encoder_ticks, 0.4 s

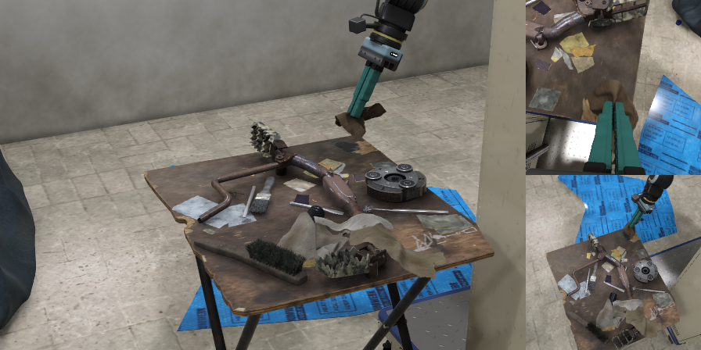R joints 95 101 40 137 -164 53 -114, 459 -260 69, 45 4 -89, 8 -100 0, 3. Torso joints 734. Camera 1114 1072 638, -29 -85 -43, -94 34 -4
3125,3193,2500,3603,183,2654,748,3,734

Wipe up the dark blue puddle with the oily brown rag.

3211,3302,2497,3541,185,2655,610,5,733
